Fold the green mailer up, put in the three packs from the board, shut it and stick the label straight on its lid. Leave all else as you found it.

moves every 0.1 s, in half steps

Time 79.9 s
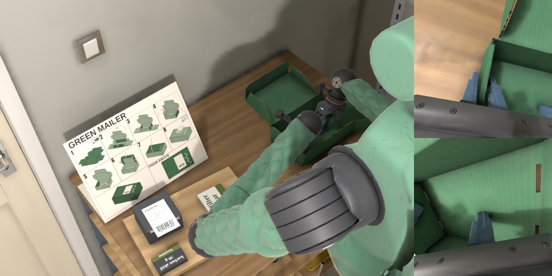C549 R577876580467591475572542556000e667830490 L541871566469585542579499562018e482818443

hold
hold
hold
R503512497 L495516498498500501496
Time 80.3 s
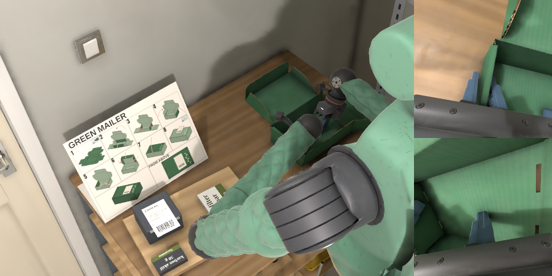C549 R577876580467591475572542556000e667830490 L541871566467584543578499562017e482818442

R503510497 L495530498
L495528498
L495528498
hold
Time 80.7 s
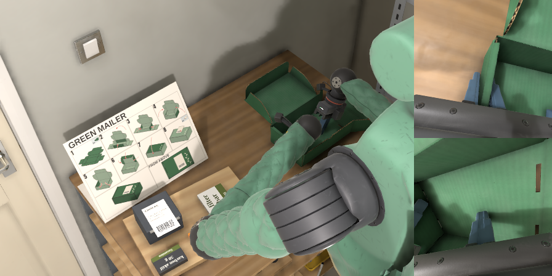C549 R577876580467591475572541556000e667830491 L541874566468585542578499562013e483819442

hold
hold
hold
hold
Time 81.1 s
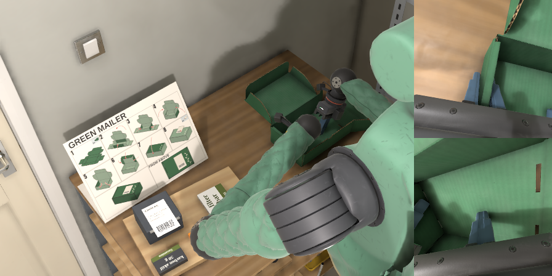C549 R577876580467591475572541556000e667830491 L541874566469586541578499562013e484819442

L491518500505500506494
hold
hold
hold
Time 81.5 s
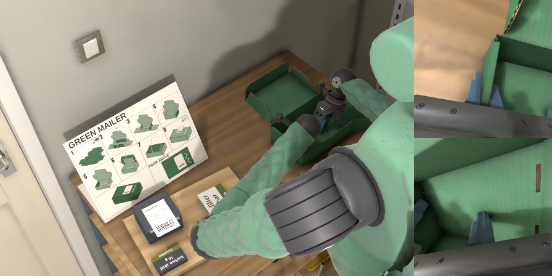C549 R577876580467591475572541556000e667830491 L541874566468586541579500562009e483819442

hold
L492518502507498506497
hold
L492522502
L492526502
L492530502
L492534502
L492536502
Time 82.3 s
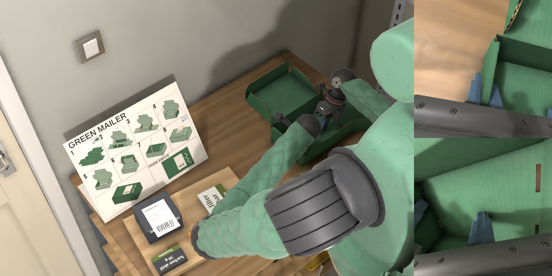C549 R577876580467591475572541556000e667830491 L541874566468586541579500562009e484819443

hold
hold
hold
L491538500
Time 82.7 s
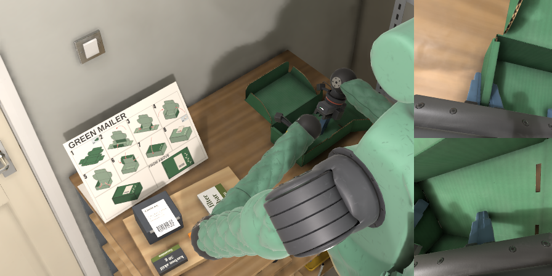C549 R577876580467591475572541556000e667830491 L541874566468586541579500562009e484819443

L491540500
Le504502498
hold
L492542502
